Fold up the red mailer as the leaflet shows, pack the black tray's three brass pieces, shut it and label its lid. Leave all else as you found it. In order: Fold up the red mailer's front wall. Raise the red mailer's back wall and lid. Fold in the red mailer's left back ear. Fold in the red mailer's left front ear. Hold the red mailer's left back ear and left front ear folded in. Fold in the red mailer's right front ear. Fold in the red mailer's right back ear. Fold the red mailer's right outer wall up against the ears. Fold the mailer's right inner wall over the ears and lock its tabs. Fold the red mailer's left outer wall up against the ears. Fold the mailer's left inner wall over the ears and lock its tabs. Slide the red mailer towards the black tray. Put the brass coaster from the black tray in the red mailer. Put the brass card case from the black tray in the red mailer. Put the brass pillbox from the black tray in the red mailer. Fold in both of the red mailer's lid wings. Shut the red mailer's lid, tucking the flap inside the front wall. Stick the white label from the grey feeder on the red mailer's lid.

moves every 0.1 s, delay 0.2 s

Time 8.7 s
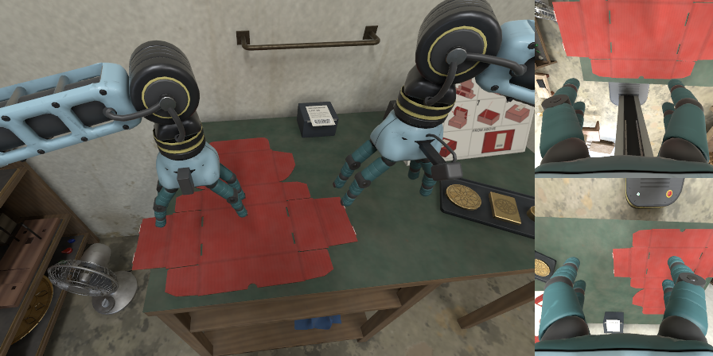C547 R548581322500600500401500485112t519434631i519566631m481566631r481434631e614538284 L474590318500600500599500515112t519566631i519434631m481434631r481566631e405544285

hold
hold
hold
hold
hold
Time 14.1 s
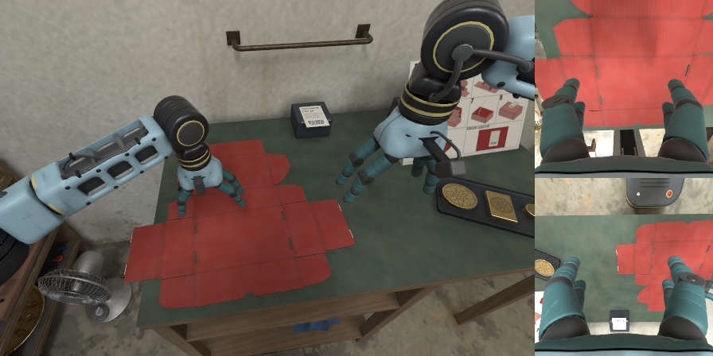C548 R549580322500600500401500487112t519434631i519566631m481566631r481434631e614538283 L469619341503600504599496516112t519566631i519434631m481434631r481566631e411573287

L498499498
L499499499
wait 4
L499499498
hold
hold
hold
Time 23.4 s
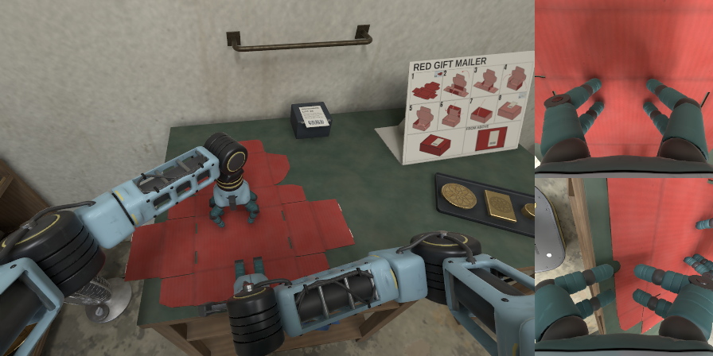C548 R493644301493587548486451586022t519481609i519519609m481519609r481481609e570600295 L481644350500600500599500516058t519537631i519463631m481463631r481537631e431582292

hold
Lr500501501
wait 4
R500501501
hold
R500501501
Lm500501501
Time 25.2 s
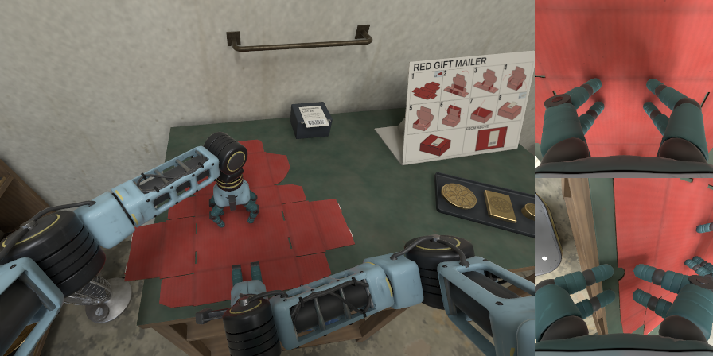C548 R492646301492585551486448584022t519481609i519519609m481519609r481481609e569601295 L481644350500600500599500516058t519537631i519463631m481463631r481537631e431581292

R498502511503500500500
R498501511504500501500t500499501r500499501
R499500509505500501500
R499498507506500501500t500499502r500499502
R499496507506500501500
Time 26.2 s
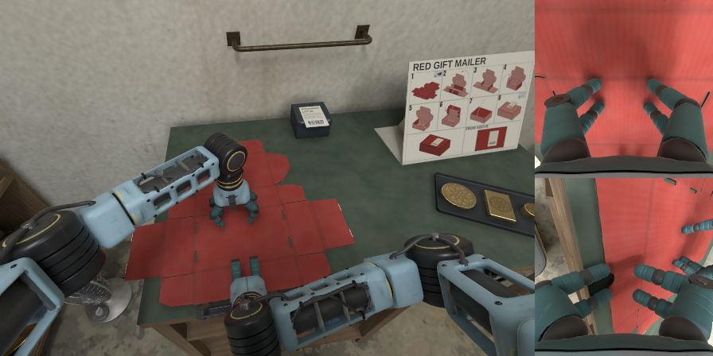C547 R491645306490580560487440579025t519477611i519518609m481519609r481477610e569600295 L481644350500600500599500516058t519537631i519463631m481463631r481537631e431582292

R497481520496501499500
R496483521492500498500 Lm500500501
R497484520489500498500t500499501i500504502m500504502r500498502
R497487520486500498500
R496491522483500497500
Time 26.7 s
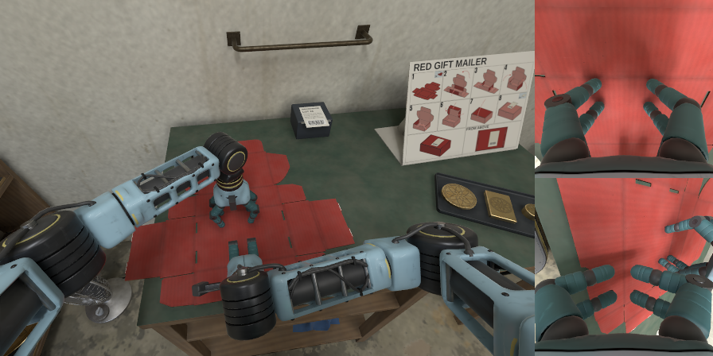C548 R490637312491583555486445582016t519483608i519515607m481515607r481484607e569597298 L481644349500600500599500516058t519537631i519463631m481463631r481537631e432581292

R496497522481500497500
R496502522479500497500e491491508
R497505517479500500500
R498506509481499505500
R499506501484498509500 Lr500500501
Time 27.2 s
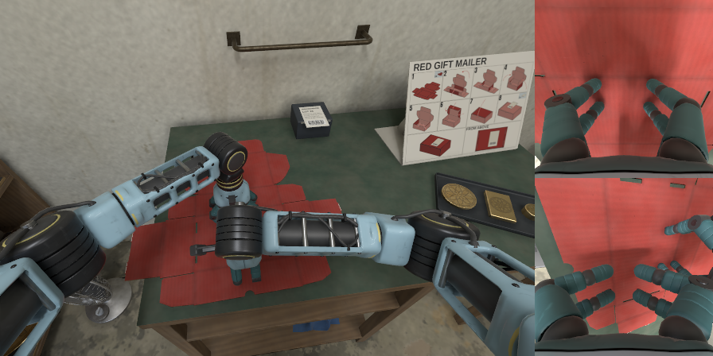C548 R488635320495595531484469594022t519481609i519519609m481519609r481481609e567593301 L481644349500600500599500516058t519537631i519463631m481463631r481537631e432581292

R500507498486498512500
R500507497487498512500
R500508497486498513500
R500506497489498511500t500505500i500495500m500495500r500505500
R500504497493499507500 Lt500499500
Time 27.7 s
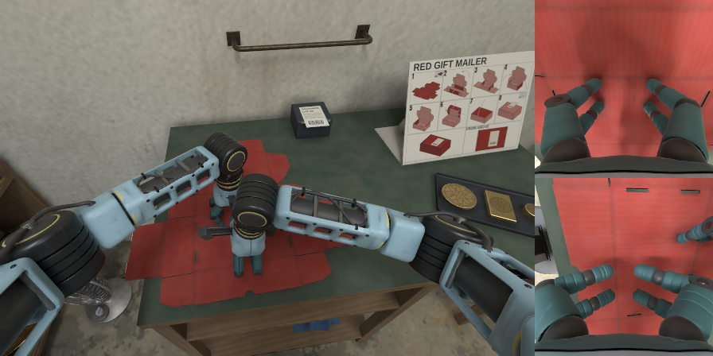C548 R488638320482598508485489598022t519481609i519519609m481519609r481481609e571594300 L481644349500600500599500516058t519537631i519463631m481463631r481537631e431581292

R500502498t500505500i500495500m500495500r500505500
Rt500505500i500495500m500495500r500505500
R500501500t500505500i500495500m500495500r500505500 Li500501500
Rt500505500i500495500m500495500r500505500
Rt500505500i500495500m500495500r500505500
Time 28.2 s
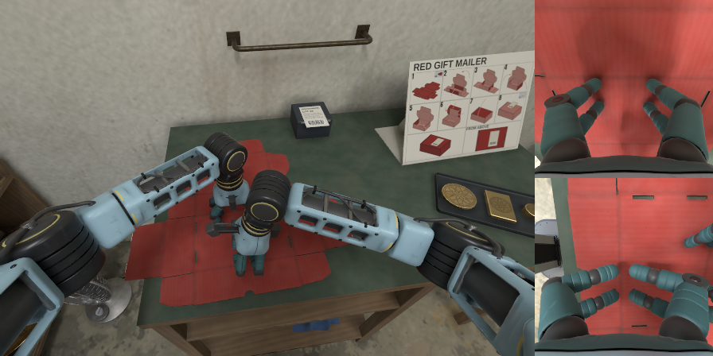C548 R488639319473596499484496599009t519488609i519513609m481513609r481487609e574596297 L481644349500600500599500516058t519537631i519463631m481463631r481537631e431581292

Rt500505500i500495500m500495500r500505500 L499510498500500500500
Rt500504500i500495500m500495500r500505500
Rt500501499i500498499m500498499r500502499
R500500499t500502498i500496497m500497497r500503497 Lr500501500
R501496491504500498500t500498499i500500498m500501498r500500498 Lt500500501
R503493481509501495500t500492500i500507500m500507500r500493500
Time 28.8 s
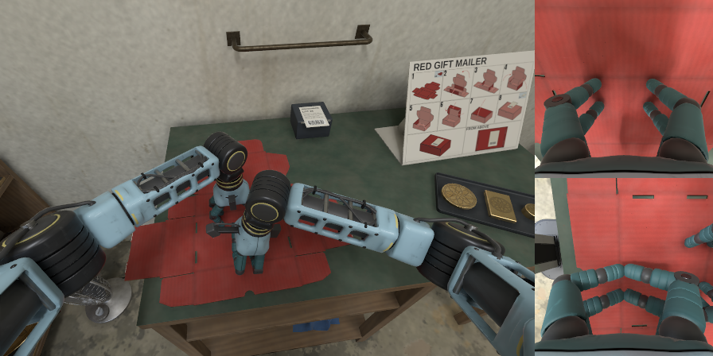C548 R488639319474596499484496599000t519494609i519507610m481507609r481493610e574596297 L481644349500600500599500516058t519537631i519463631m481463631r481537631e431581292

R505492470517502492500t500488501i500512501m500512501r500488501 Lm500501500
R507495464524503489500t500489501i500511501m500511501r500489501
R507503463528504489500t500494500i500507500
R507511465530504490500
R505520472526504494500e486511494
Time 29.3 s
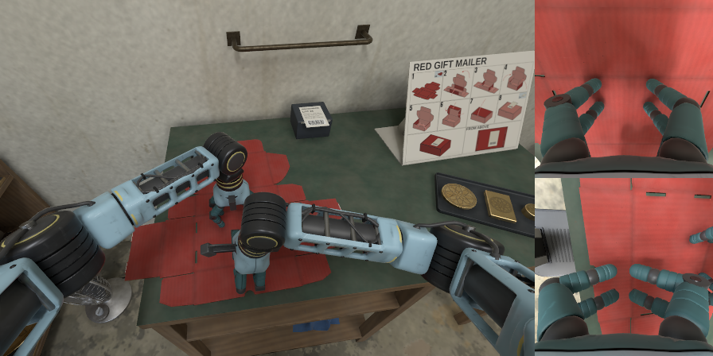C548 R489637311482597516485481597016t519483609i519516610m481516609r481484609e574597297 L481644349500600501599500516058t519537631i519463631m481463631r481537631e431582292

R503525480521502497500e490510493 Lt499500500
R501524492513501499500e495506495
R500520502508500500500 Lm500500501
R499513507504500500500 Lt500500499i500501501
R499508508503500500500
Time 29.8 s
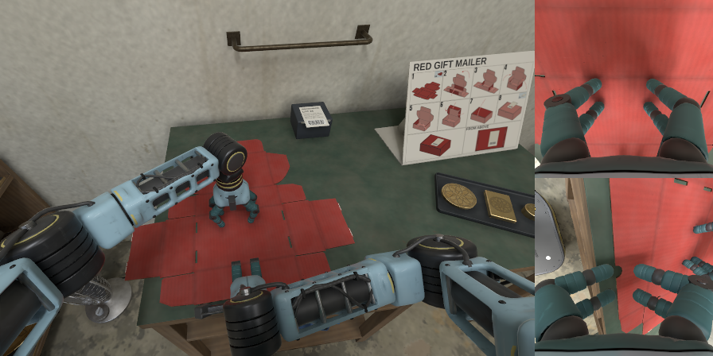C548 R492644301491586550486449585021t519481609i519519609m481519609r481481609e570601294 L481644350500600501599500516058t518537631i519463631m481463631r481537631e431582292

R499504509503500500500 Lr500500501
R498501510 Lt500500501r500500501
R499501509502500501500 Lt500500501
Rt500499501r500499501
Rr500499501
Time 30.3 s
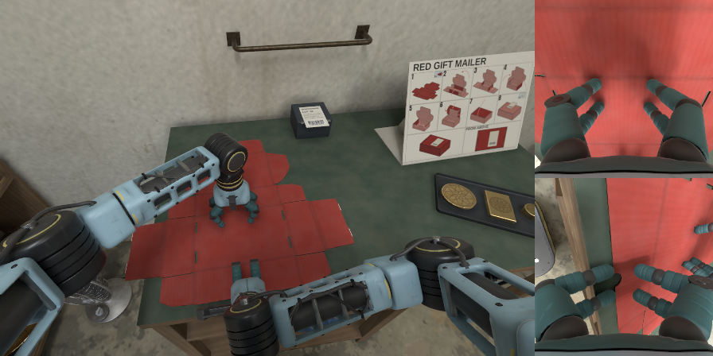C548 R491648304491583555486445582021t519482608i519519609m481519609r481482609e569601294 L481644350500600500599500516058t518537631i519463631m481463631r481537631e432581292

hold
Rr500499501
hold
R499502504t500500501
R499501505502500500500 Lr500499501
R498500506503500500500 Lt501500500
R498500506504500500500
R499499506504500501500t500501501
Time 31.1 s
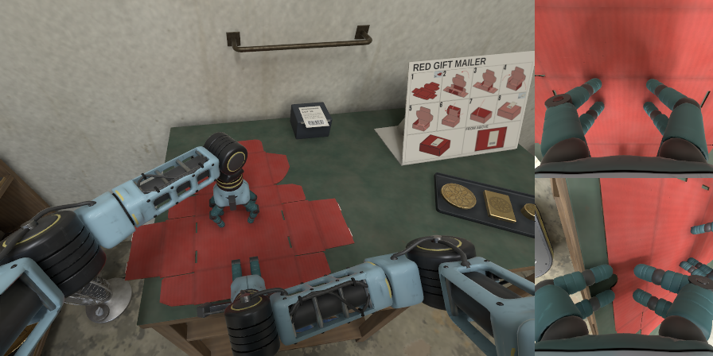C548 R491647305490583556486444581022t519480609i519519609m481519609r481480609e570601295 L480644350500600501599500516058t518537631i519463631m481463631r481537631e431582292

R499497506505500501500r500501501 Li500501500
R499494507r500502501
R498489508503501500500t500503500r500503500
R498489508t500505499r500504499
R498492508t500506498r500506498 Lt499500500r500499500
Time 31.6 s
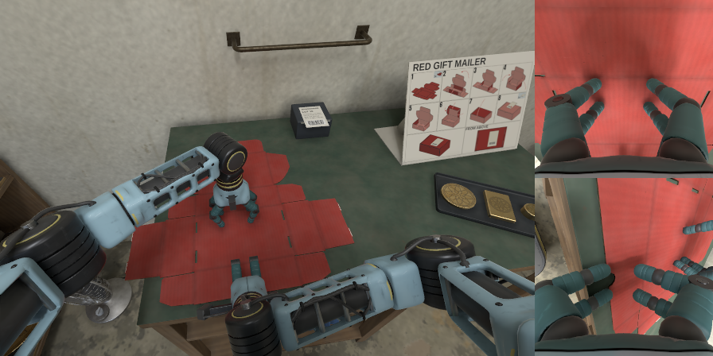C547 R491646306489580560486439578025t519478611i519519609m481519609r481477611e570601295 L480644350500600500599500516058t519537631i519463631m481463631r481537631e431582292

hold
Rt500507497r500507498
R499500507r500507498
Rt500507497r500507498
Rr500507498
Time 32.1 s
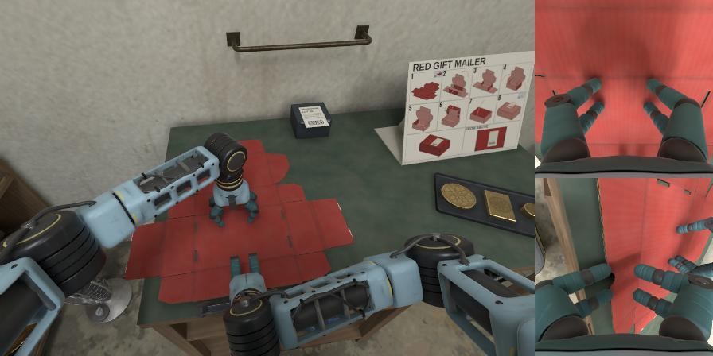C547 R491643306490579560486439578024t519479610i519519609m481519609r481479610e569600295 L480644350500600501599500516058t519537631i519463631m481463631r481537631e431582292

Rt500506498
Rt500506498
hold
R498498509
R498492512500501500500t500504499 Lr500499501
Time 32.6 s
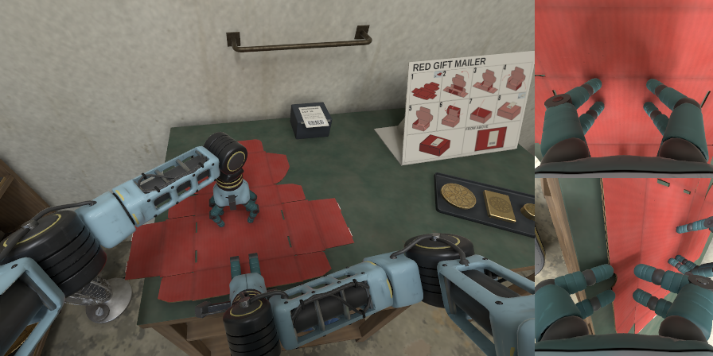C547 R491643306490579560487439578021t519482609i519519609m481519609r481482609e569600295 L480644350500600501599500516058t518537631i519463631m481463631r481537631e432581292

R497486516498501500500
R497483519495501499500t500503499
R497482517492500499500t500497501r500498501e499489510
R497483518489500498500t500496501r500496501 Li500501500
R496486521487500498500t500496501 Li500501500
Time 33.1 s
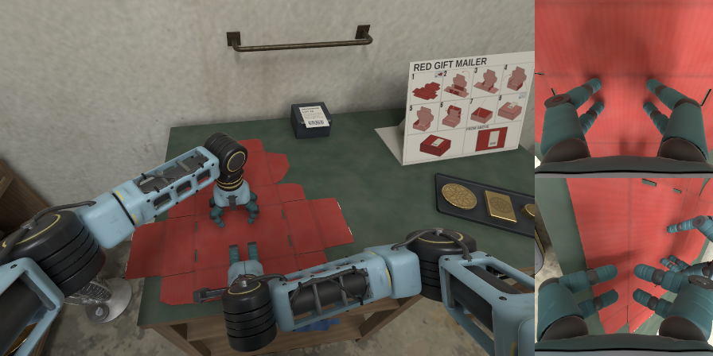C548 R490639310491581558487442580017t519486608i519519609m481519609r481485608e569599296 L481644349500600500599500516058t518537631i519463631m481463631r481537631e432581292

R496491522483500497500 Li500501500
R496496523481500497500 Li500500501
R496501522479500497500r500499500 Li500500501
R496505518479499499500 Li500500501
R497506510481499504500 Li500500501
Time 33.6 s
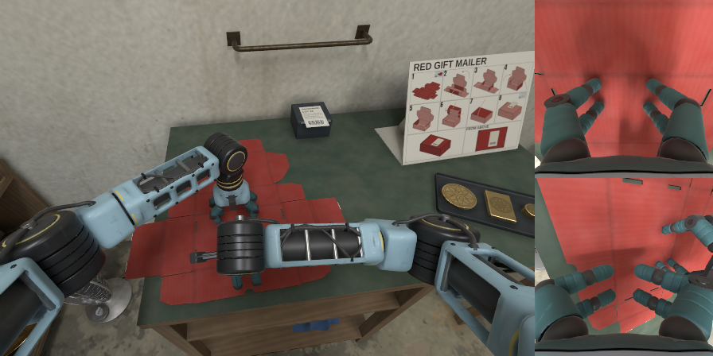C548 R489635319494592538485462591021t519481609i519519609m481519609r481482609e568594300 L481644349500600500599500516058t518537631i519463631m481463631r481537631e431581292

R499506503484498508500 Li500501500
R500506498486498511500 Lt501500500i500500499
R500507497486498512500 Li500500499
R500507497486498513500 Li500500501
R500507497488498512500t500505500i500495500m500495500r500505500 Li500500501r500500501
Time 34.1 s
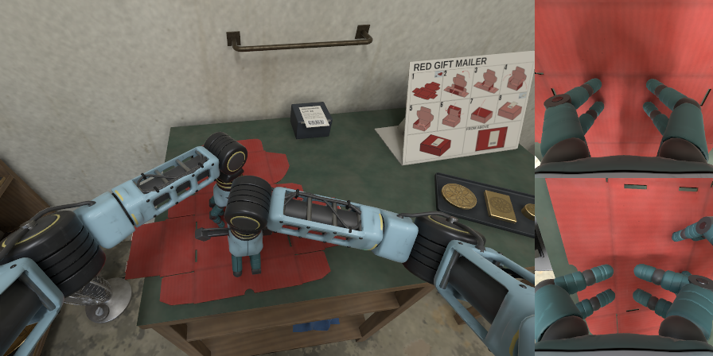C548 R488637321486598513484485598022t519481609i519519609m481519609r481481609e568595300 L481644349500600500599500516058t519537631i519463631m481463631r481537631e431581292

R500505497492499508500
R500503498i500495500m500495500r500505500
Rt500505500i500495500m500495500r500505500
Ri500495500m500495500r500505500 Lt499500500
Rt500505500i500495500m500495500r500505500
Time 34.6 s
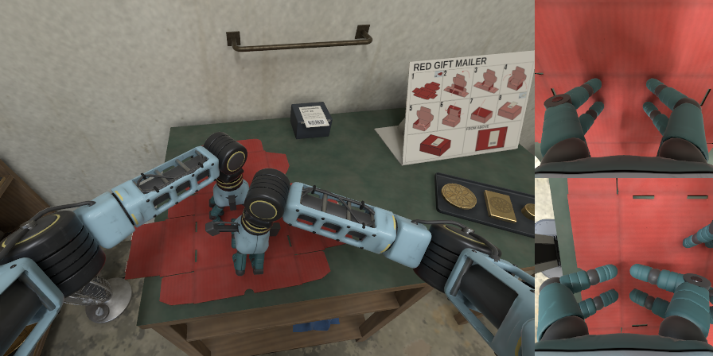C548 R487639320474596499484497599012t519486609i519514609m481514609r481486609e573597297 L481644349500600500599500516058t519537631i519463631m481463631r481537631e431581292

Rt500505500i500495500m500495500r500505500
Rt500505500i500495500m500495500r500505500 Lm500501501r500501500
Rt500505500i500495500m500495500r500505500
Rt500501499i500497498m500497498r500502498
R500500499t500503498i500494496m500494496r500505496
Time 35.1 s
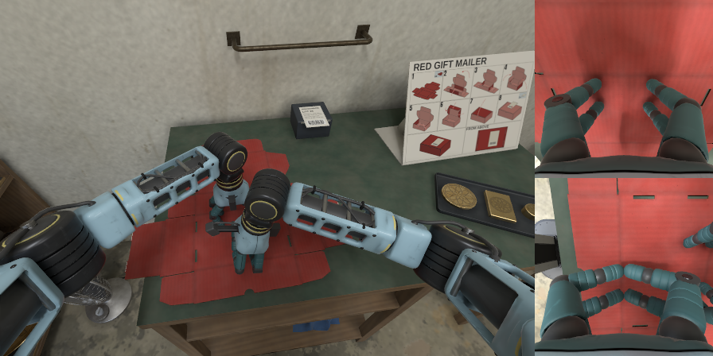C548 R487639320474596499484497599000t519493609i519507609m481507609r481493609e573597297 L481644349500600500599500516058t518537631i519463631m481463631r481537631e431581292

R501497493503500498500t500500498i500497497m500498497r500502497
R503494484508501496500t500494500i500505499m500506499r500495500e504497501 Lr500501501
R505492473515502492500t500488500i500512500m500512500r500489500 Lt500500501i500499500
R507493466523503490500t500489501i500512501m500512501r500488501
R508501463528504489500
R507509464530504490500
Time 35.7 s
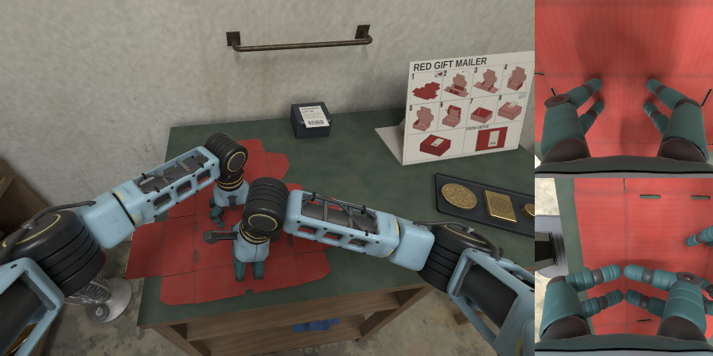C548 R488638315478597507485489598006t519488609i519510608m481511608r481490608e574597297 L481644349500600500599500516058t518537631i519463631m481463631r481537631e431581292

R506519470527503493500i500502500
R504525479522502496500
R502525491515501499500
R500521500509500500500 Lt501500500
R499515506505500500500
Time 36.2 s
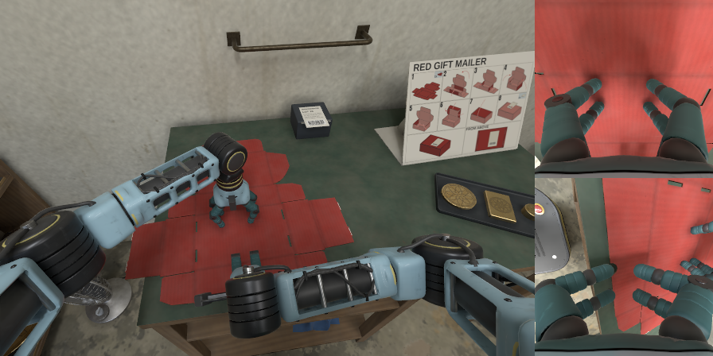C548 R492642303491589545486454588021t519481609i519519609m481519609r481481609e571601294 L481644350500600500599500516058t518537631i519463631m481463631r481537631e431582292

R499509507503500500500
R498505509502500500500e499497504
R498502510502500501500
R498501511503500501500
R499500509503500501500t500499501
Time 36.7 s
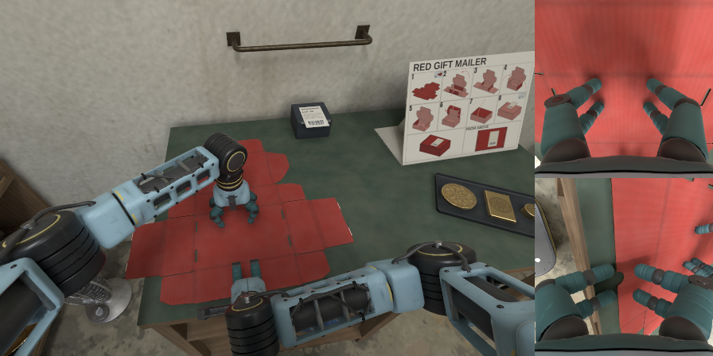C548 R491648304491584554486446583021t519482609i519519609m481519609r481481609e570602293 L481644350500600500599500516058t519537631i519463631m481463631r481537631e431582292

R499500507504500500500t500499501
R499499506504500500500
R499498506506501501500 Li500499501r500501500
R500496506507501501500r500501501
R500492506509501502500 Lt499500500
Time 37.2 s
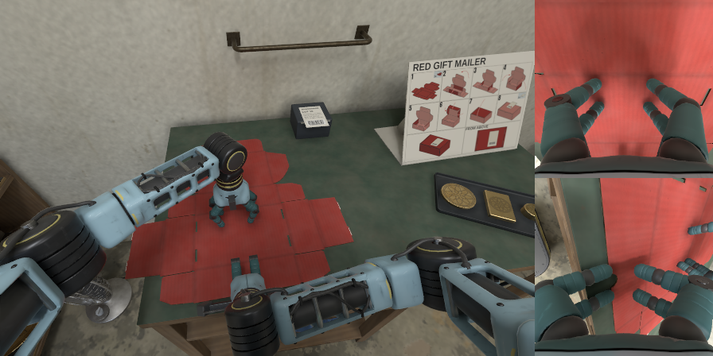C547 R491647306490582557486442580023t519480609i519519609m481519609r481480609e570601294 L480644350500600500599500516058t519537631i519463631m481463631r481537631e431582292

R499489507510500501500r500503500 Lm500501500
R499487508512500502500t500502499i500499500m500499500r500502499 Lr500501500
R498486508512500502500t500504498i500496498m500496498r500506497
R498489508509501502500t500505497i500495497m500495497r500507496 Li500499500
hold
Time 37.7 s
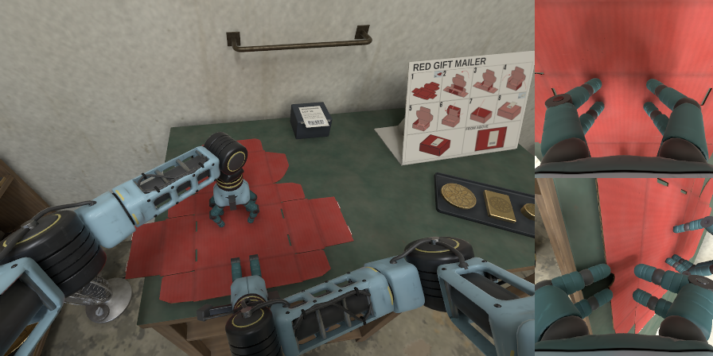C548 R491644307489574566487433573025t519477610i519519609m481519609r481477610e569601294 L480644350499600501599500516058t518537631i519463631m481463631r481537631e431581292

hold
Lr500501501
R499500506501500500500t500503499i500499499m500499499r500505498 Lm500501501
Rt500504499i500498499m500498499r500506498
R499499506502500500500
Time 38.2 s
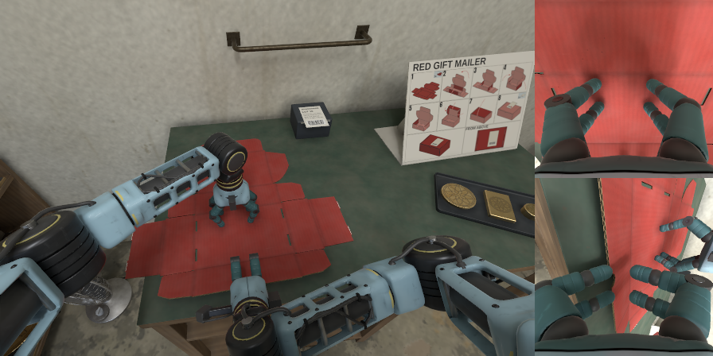C548 R491641308488569571488428568018t519480607i519514607m481514607r481481607e569601295 L480644350500600501599500516058t518537631i519463631m481463631r481537631e431582292

R499496507506501501500t500500502i500505503m500505503r500498503
R498492509509501501500i500506503m500506503 Lt501500500
R498490510510501502500t500501503e496496505
R498489512510501502500
R498490513508501502500t500504502 Lr500500501
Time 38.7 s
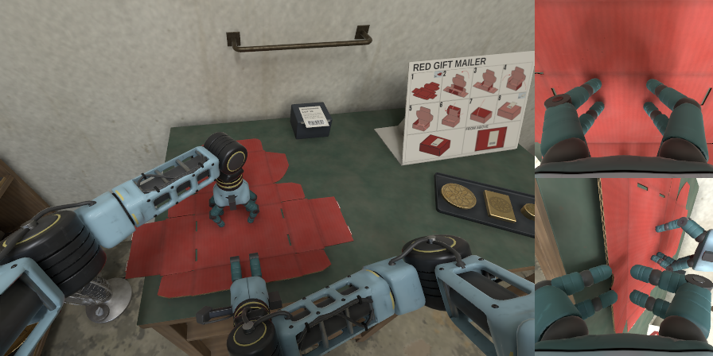C548 R491639308487565575488424564021t519479608i519516608m481516608r481483608e569601295 L480644350500600501599500516058t518537631i519463631m481463631r481537631e431582292

R498492513507501501500
Rt500503502
Rr500498501 Lt499500500
Rt500499500
R500499500
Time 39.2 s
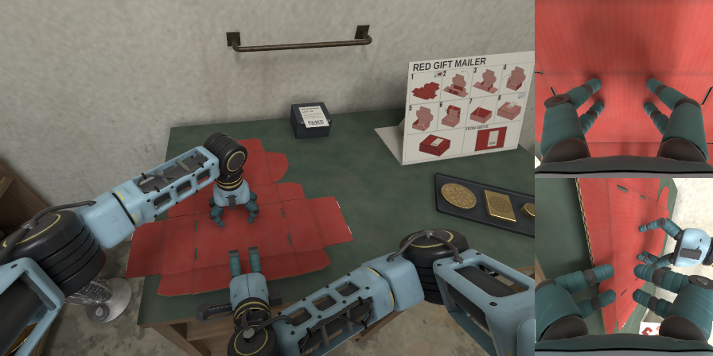C548 R490635311485556581490417556020t519482610i519519609m481519609r481482609e568599296 L481644350500600500599500516058t519537631i519463631m481463631r481537631e432581292

Rt500498499
Rt500499499
hold
L500500500
hold
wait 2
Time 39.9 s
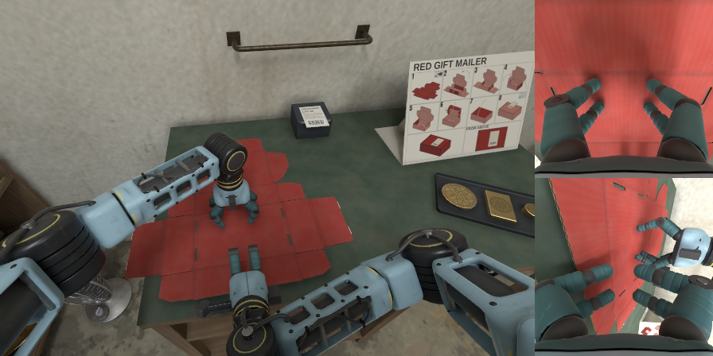C548 R490635312486556582490417555022t519481609i519519609m481519609r481481609e568599296 L481644349500600500599500516058t518537631i519463631m481463631r481537631e432581292

Li500501500
L500503499
R500500498 L500508498
L500511497r500500499
R500500499 L500512497
hold
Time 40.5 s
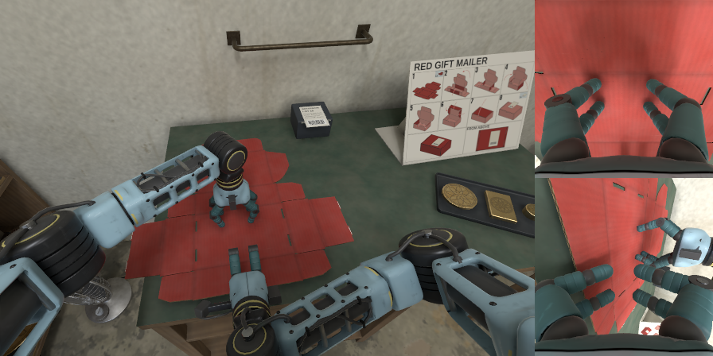C548 R490635311486556582490417555022t519481609i519519609m481519609r481481609e568599296 L481644349500600500599500516058t518537631i519463631m481463632r481537632e432581291

hold
R502509488490500498500 Lm500501500
R504518477479500496500
R504530476469500495500 Lt501500501
R502535486466500494500e507506493 Lr500500501
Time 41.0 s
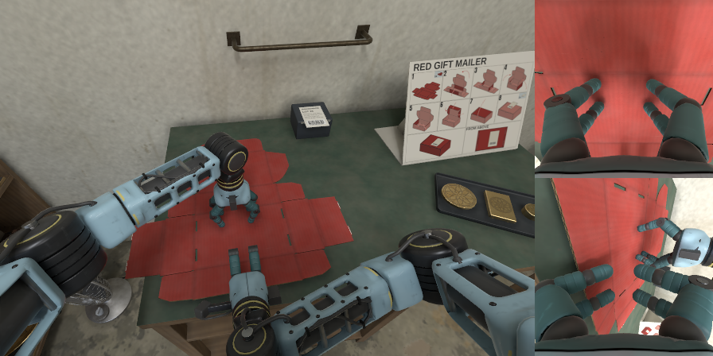C548 R490635311486558581490418557022t519481609i519519609m481519609r481481609e568599296 L481644350499600500599500516058t518537631i519462631m481463631r481537631e432582292

R500529498475500496500e505501498 Lm500501501
R498517507486500498500
R498506512496500500500 Li500502500
R498501514501500500500 Lt500501500
R498500514
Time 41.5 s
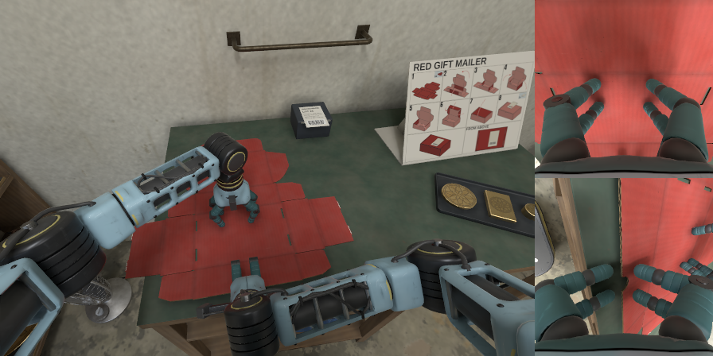C548 R491647305491584553486446583022t519481609i519519609m481519609r481481609e570602293 L481644350500600501599500516058t519537631i519462631m481463631r481537631e432582292

R498499513503500501500
R498495510503500501500 L500511498500500500500
R499491507503500501500 Li500502501
R499487505
R499486505500500500500r500501500 Lm500501502r500499501
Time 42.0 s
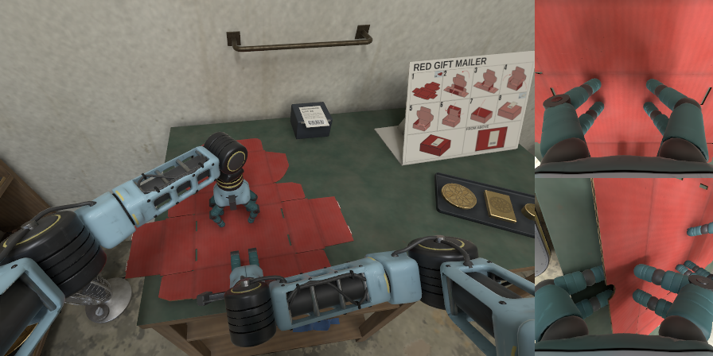C548 R490647310491583555486444582022t519481609i519519609m481519609r481481609e570601294 L481644350500600500599500516058t519537631i519462631m481463631r481537631e432582292

R499490504t500501500
Li500503501
R500498501499500500500 Lm500502501
Rt500502499r500502499 Lt500501501i500503500
R500499500r500503499
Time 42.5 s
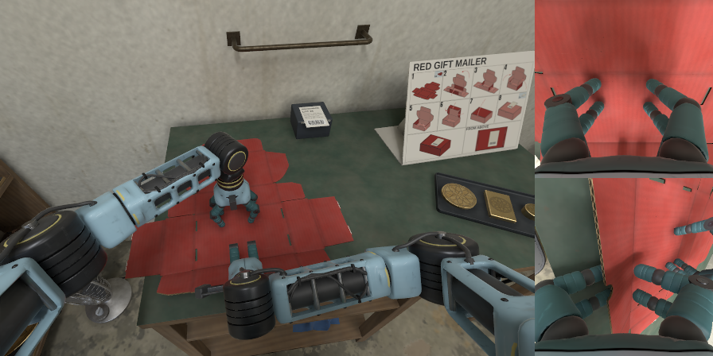C548 R490643312490582556486443581023t519480610i519519609m481519609r481480610e570600295 L481644350499600500599500516058t519537631i519462631m481463631r481537631e432582292

Rt500503499
R500496503499500500500r500503498
R499491507497500499500 Lt500501500i500503500
R499486512494500499500r500503498
R498484516491500498500t500502498
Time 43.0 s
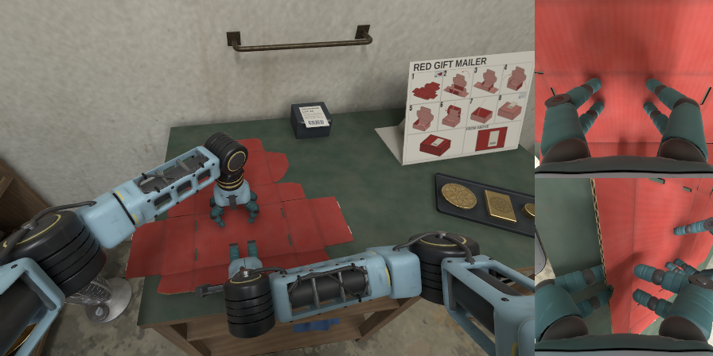C548 R490643312490583555486444582022t519481610i519519609m481519609r481480610e570599296 L481644350500600501599500516058t519537632i519463631m481463631r481537631e432582292

R497486519488500498500
R497489522484500497500e493488511
R497493522481500497500r500503498
R497496522478501496500
R497499517479500499500
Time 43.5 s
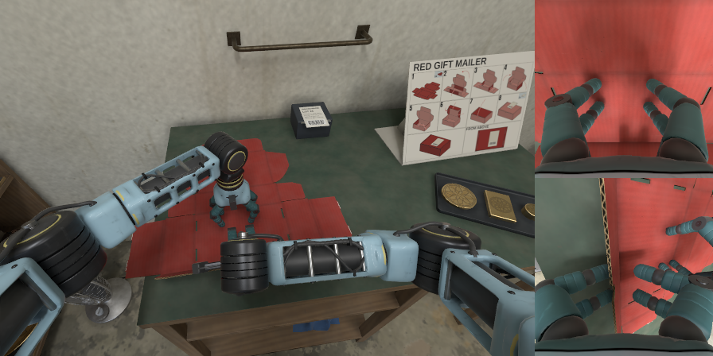C548 R489638318493590544484456588022t519481609i519519609m481519609r481481609e569596299 L481644350500600500599500516058t519537631i519463631m481463631r481537631e432582292

R498501510481499505500
R499503503484498510500 Li500503499
R500504499486498512500 Lm500501500
R500504499487498513500
R500505498487498513500t500501500 Li500499500m500502500
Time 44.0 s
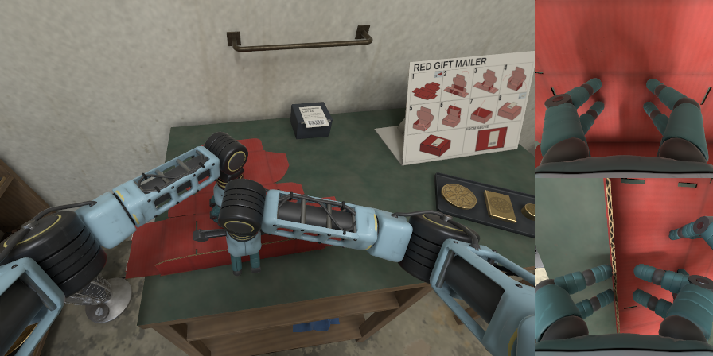C548 R488637323491598517484482597021t519481609i519519609m481519609r481481608e567595300 L481644350500600500599500516058t519537631i519463631m481463631r481537631e432582292

R500505499489498511500t500500501i500495500m500495500r500499500 Lt500502500
R500504499492499507500r500499501 Li500497501m500502501
R500503500t500499500i500495500
Ri500495500m500495500r500499501 L499511498i500496501
R500502500i500495500m500495500 Lm500503501
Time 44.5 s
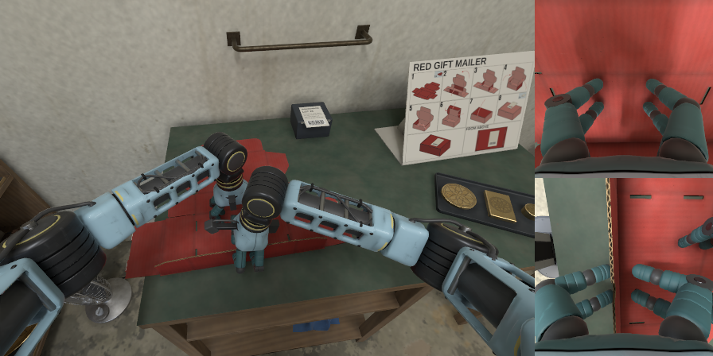C548 R487639322475597500483495598018t519481609i519516609m481516609r481481608e573597297 L481644350500600501599499516056t519537631i519465630m481462631r481537631e431582292

Ri500495500 Li500496501
Ri500495500m500495500 Lr500501500
Ri500495500m500495500 Li500495501
Ri500495500
Rt500502499i500499499m500499499r500503499 Li500494501m500504501
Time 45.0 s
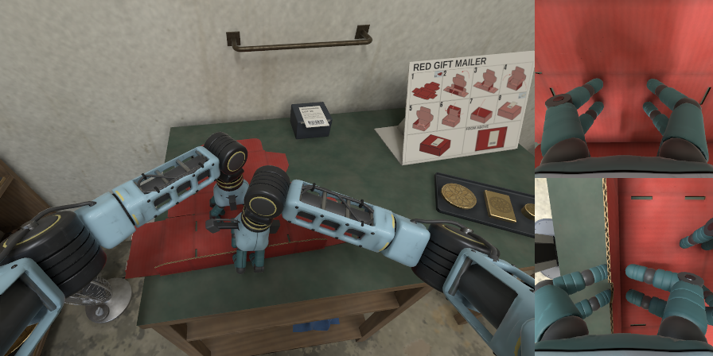C548 R487639321474596499483496599013t519480609i519509609m481510609r481480609e573597297 L481644350500600500599500516056t519538631i519465631m481462631r481537631e432582292

Rt500506497i500495495m500495495r500508495 L499509498i500493501r500501501
Rt500509494i500491491m500491491r500513491 L497497499500499499500
Rt500509494i500490491m500490491r500514491 L492482499500499496500
Rt500507496i500492494m500491494r500512493 L479466495500499489500t500499500i500494500
Rt500507497i500494498m500493497r500509496 L464454488501499481500i500501500m500499500
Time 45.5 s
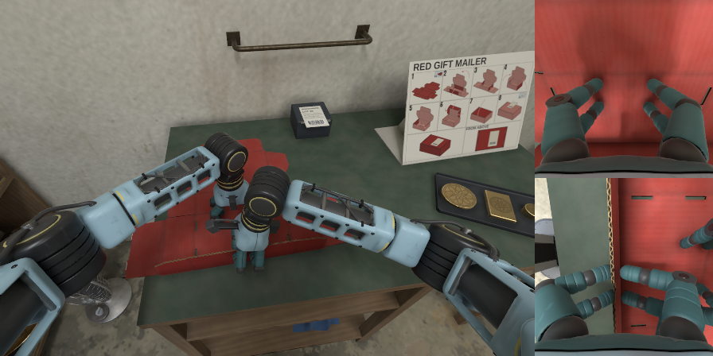C548 R487639321474596499483497599002t519484607i519502605m481503605r481484607e573597297 L481644349500600500599500516059t519538631i519463631m481463631r481538631e431582291

L446456479502499471500i500503500m500498500r500499500e419501462
Ri500494497 L434463474502498464500t500494500i500504499m500506499r500495499
R499501499500500500500i500493496m500492495 L430473472502498459500t500488500i500511499m500505499r500489499
R500499498i500493495m500492494 L433482474501497457500i500511500m500506500r500489500
R504493492 L444497479501495455500t500495500i500510500m500505500r500495500
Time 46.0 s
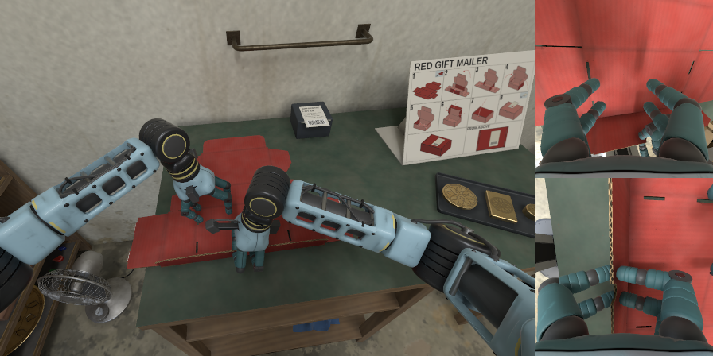C548 R487639321474596499483496599000t519486608i519500604m481501605r481487607e573597296 L466629344529596502594471518059t519536631i519461632m481466632r481537631e406582280

R509485482500499500500 L455511485500492454500t500498500i500505500r500496500
R516481468500498500500 L464523490500490453500t500497499i500503499m500504499r500496499
R521479456499496500500 L470528492500489455500t500492498i500510497m500511497r500488497
R524475451499496500500e524497493 L476528493500490460500t500501500i500501500m500501500r500499500
R522469453 L482523494500492468500t500502501r500502501
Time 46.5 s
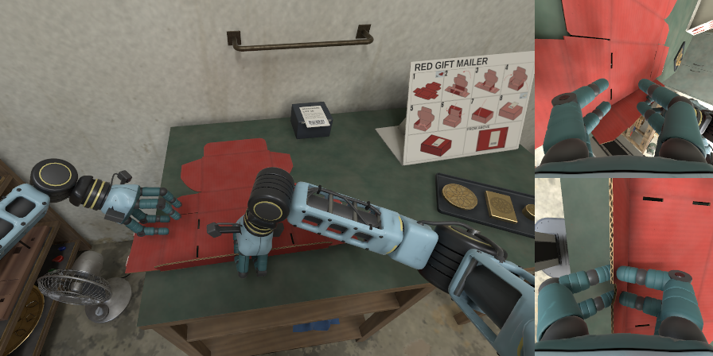C548 R490635316474597500482495598000t519486608i519500605m481501605r481487608e577597295 L445627336581559508556420523037t519526631i519473631m481473631r481527631e390589256

R516457464499498500500 L490514496500495480500t500504501i500497501
R510448476 L496507498
R506448485e494478520
R503456491e496471523 Lm500499500
R502472495i500493494m500492493e498475518
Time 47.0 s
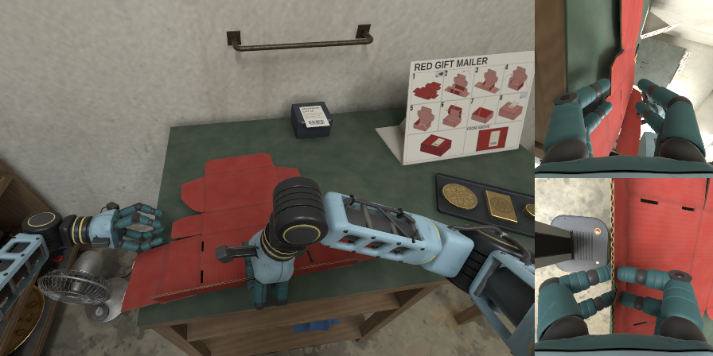C548 R497620299473596499479495598000t519486608i519500605m481501605r481487607e583595295 L437635334597520517515405527035t519526631i519474631m481475631r481525631e397598254

R501486497e499486510
hold
hold
hold
hold
